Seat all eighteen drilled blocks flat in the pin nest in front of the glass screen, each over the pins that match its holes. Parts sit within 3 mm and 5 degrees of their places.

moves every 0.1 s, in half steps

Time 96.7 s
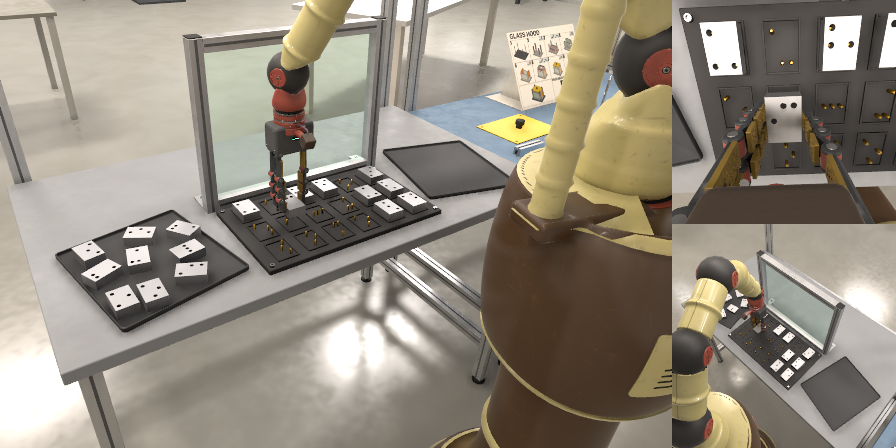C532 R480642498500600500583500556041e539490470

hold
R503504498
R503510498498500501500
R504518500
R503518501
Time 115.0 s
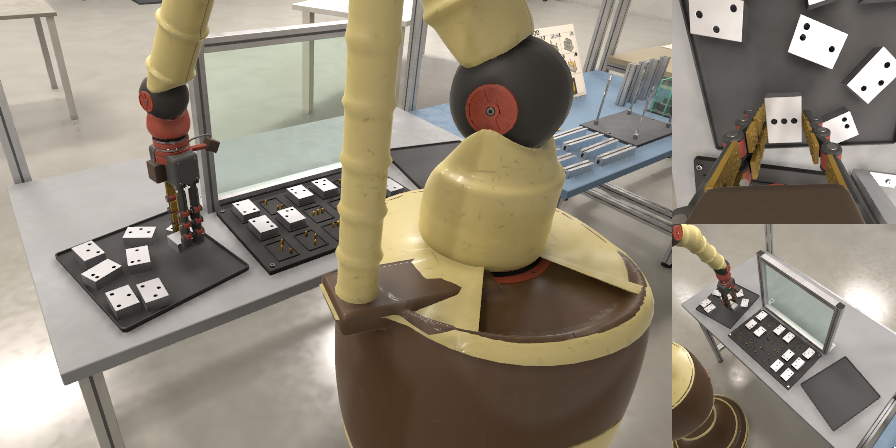C532 R428644466500600500429500571041e478488433

hold
hold
hold
R516480507500516500500
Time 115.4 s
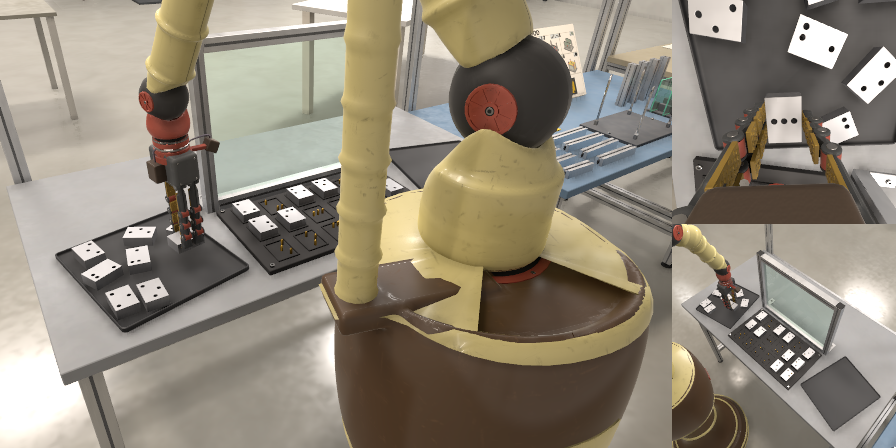C532 R429644466500600500430500571041e478488433

R532468518500532500500
R559468534500550500500
R583482547500562500500
R598490560500574500500
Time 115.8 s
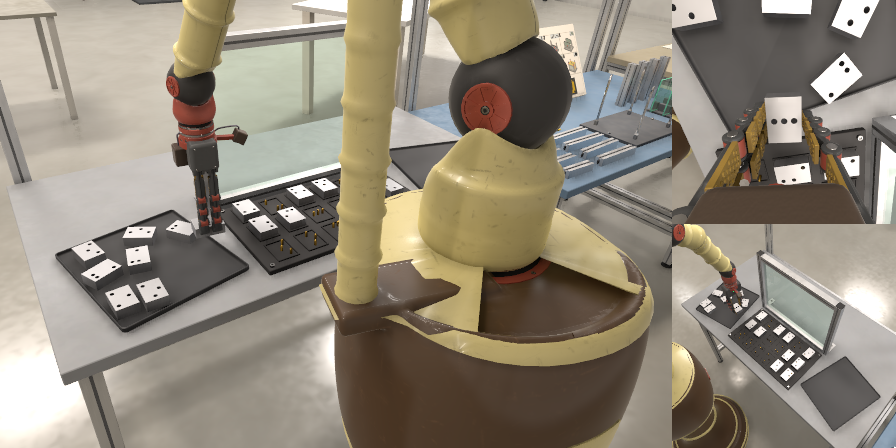C532 R441640474499600500461500592041e485483437

R605494564500578500500
R608496565499580498500
R609496567501582497500
R607494568501582497500
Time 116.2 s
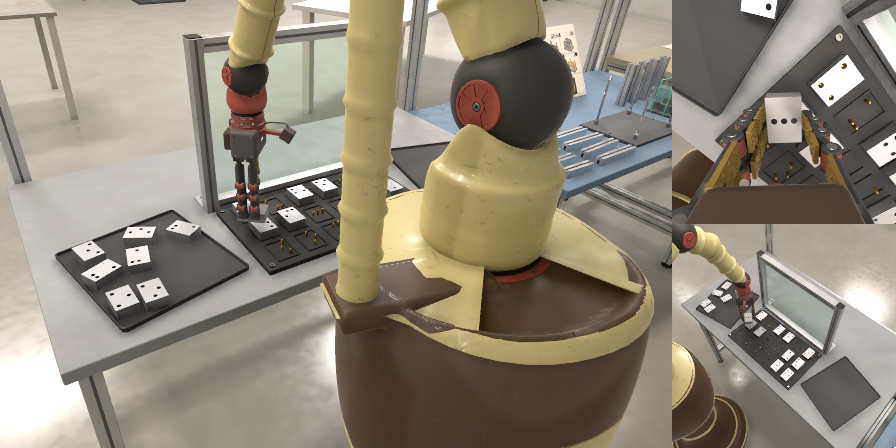C532 R463640488499600499518501598041e497481446

R608496565502582499500
R608496565502582499500
R607498563501580497500
R598498560501572497500
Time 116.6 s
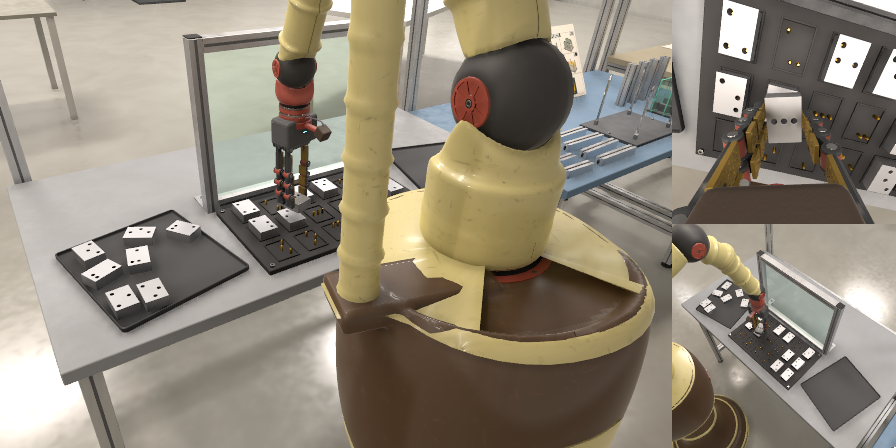C532 R481640500499600499563501578041e510480454

R583502550501560497500
R559506534502538499500
R536510520
R516506507
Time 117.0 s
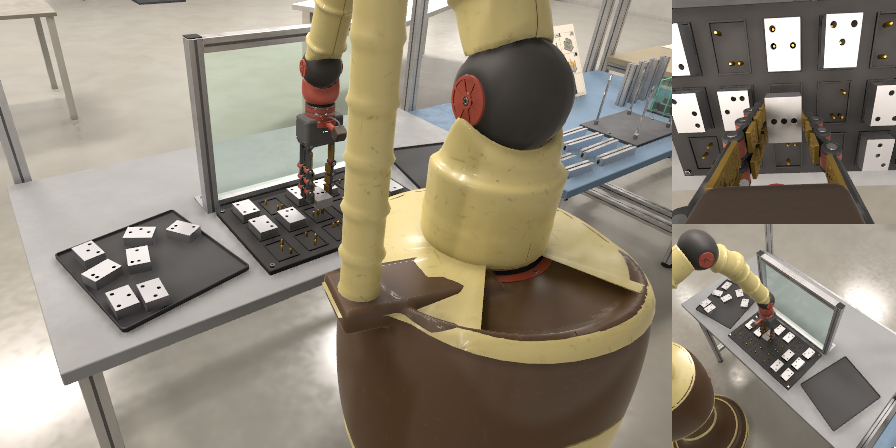C532 R495642508499600500583501556041e517482459

R506500501
hold
hold
R503504501
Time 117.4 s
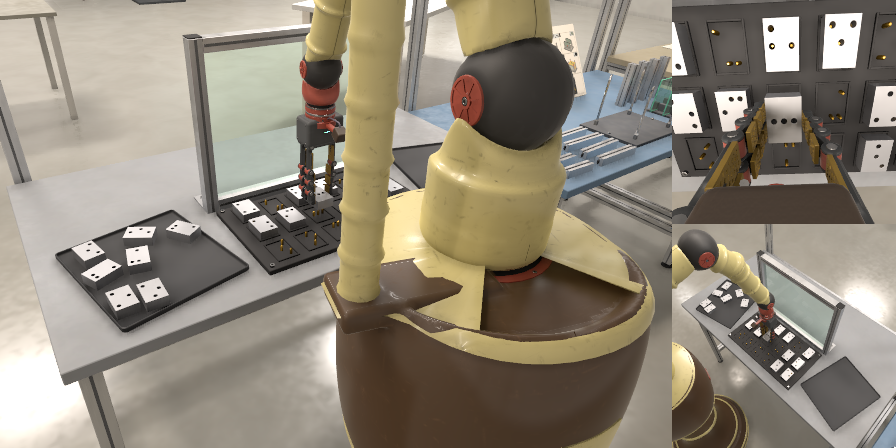C532 R495642508500600500583500556041e517482460

R501512502
R503520501
R502520499
R503520498
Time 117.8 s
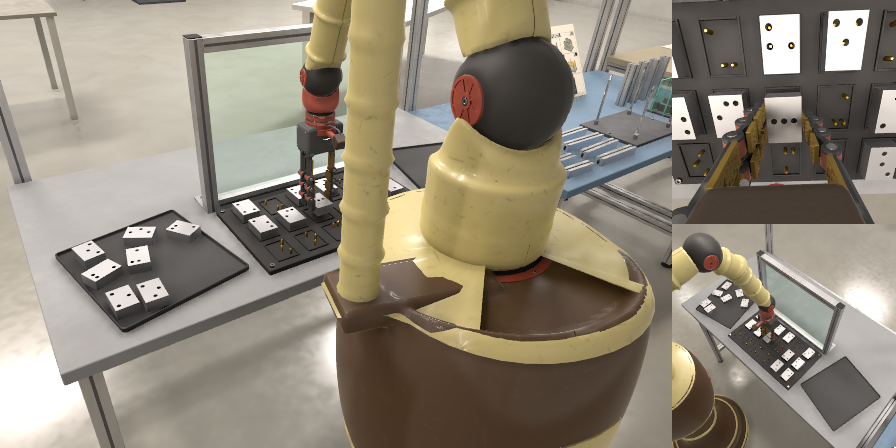C532 R495647509500600500583500556041e517486462

R502518499
R502516499
R502514499
R502506499
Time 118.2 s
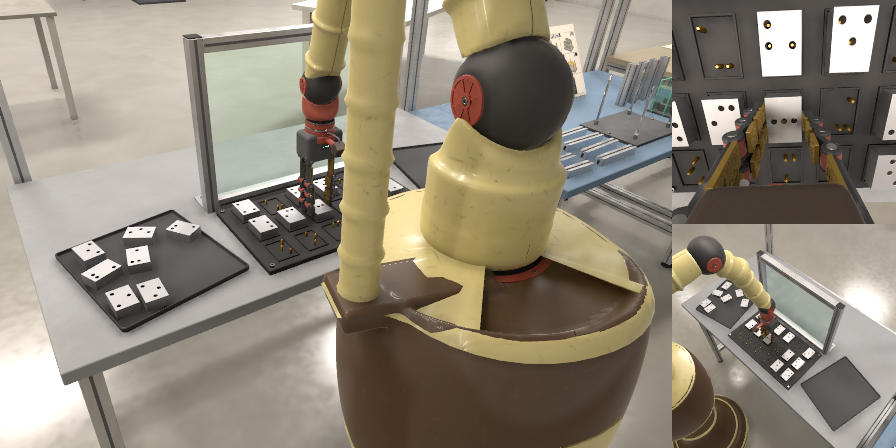C532 R495651509500600500583500556041e516489463

hold
hold
R503500498500502500514
R503500498500502500511
hold
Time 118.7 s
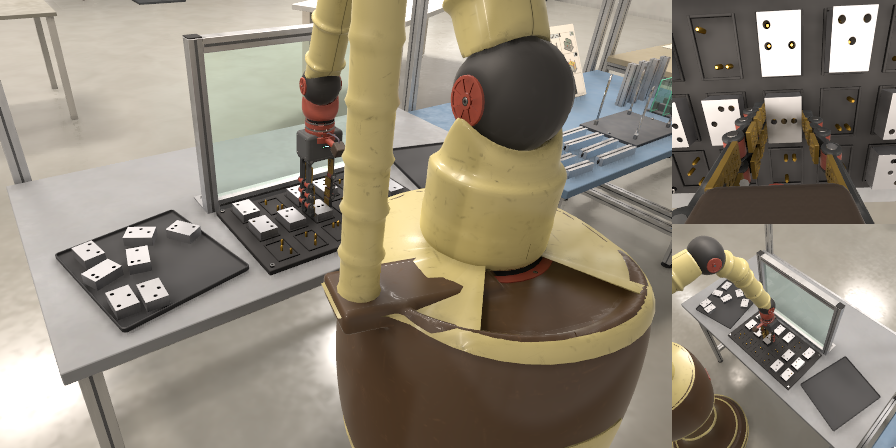C532 R495651509500600500583500556041e516489464

hold
hold
hold
hold
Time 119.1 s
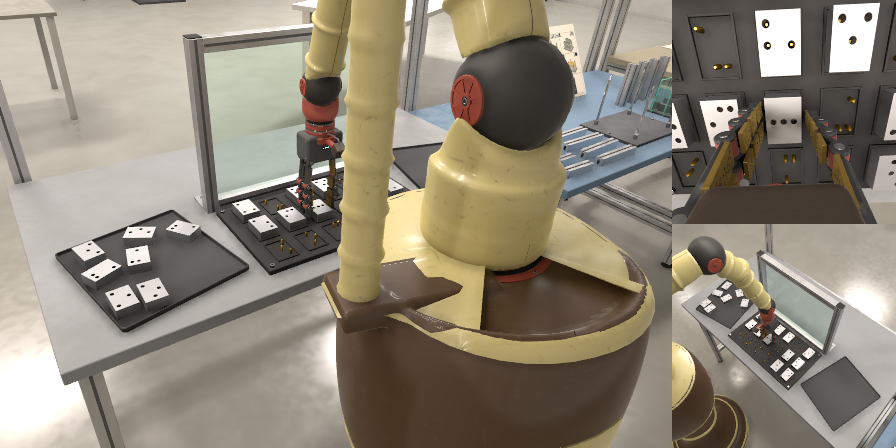C532 R495651509500600500583500556052e516489464

hold
R502484499
R499462498
R480448494500492500500
R446452481500480500500
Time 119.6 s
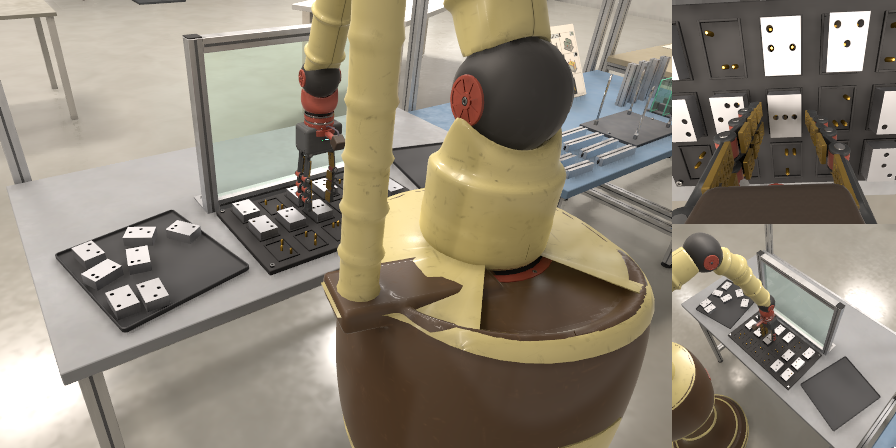C532 R493645508500600500582500557052e516485461

R414468471500468500500
R392482466500464500500
R383494462498462501500
R381496463498462501500
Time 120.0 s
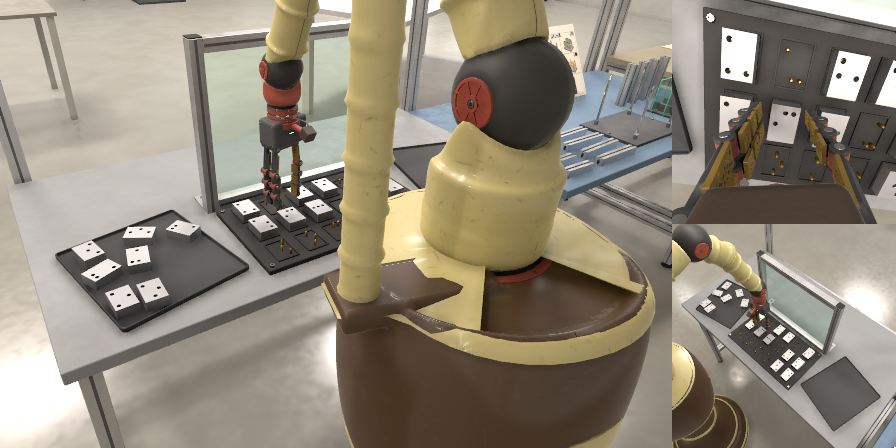C532 R473641502500600500566500575052e504484455

R384496464498460501500
R383496462501460502500
R383496462501462502500
R383496462499462503500
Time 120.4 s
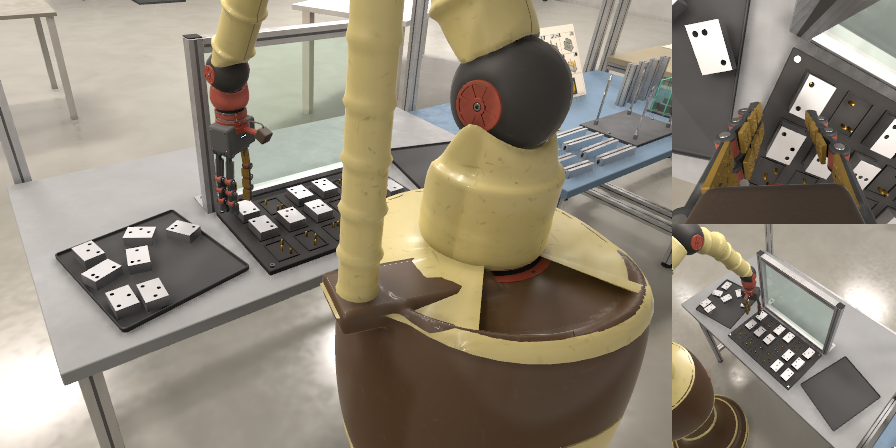C532 R448641494501600500543499590052e491488449

R383496462499462503500
R383498462499460503500
R383498462499460503500
R382496465499462503500
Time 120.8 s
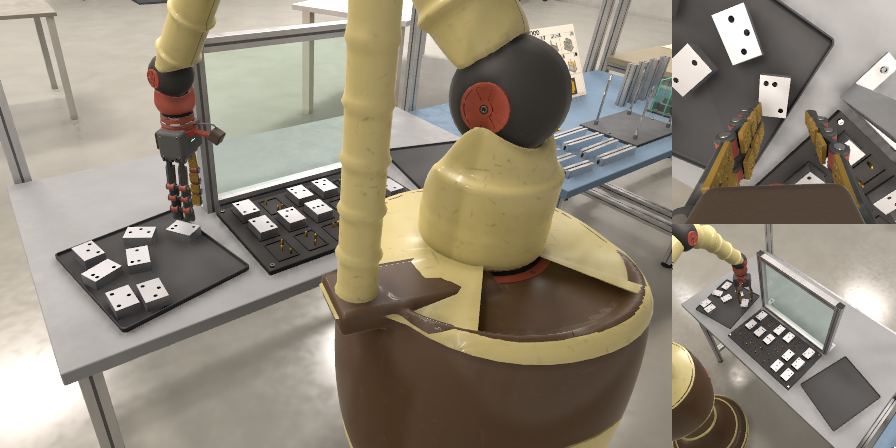C532 R423641487501600500516500599052e478494443

R390498467501464502500
R403504468501468502500
R428512474499478503500
R456518485499490503500
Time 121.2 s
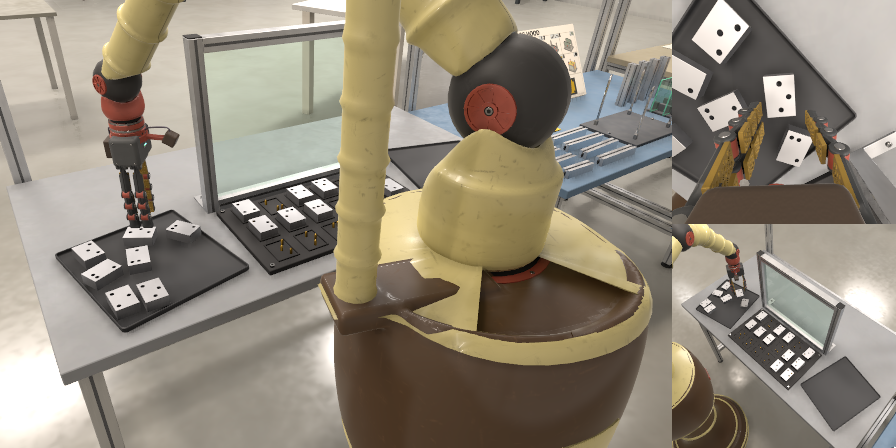C532 R404643481501600500496500600052e468502439

R481514493
R496506498
hold
hold
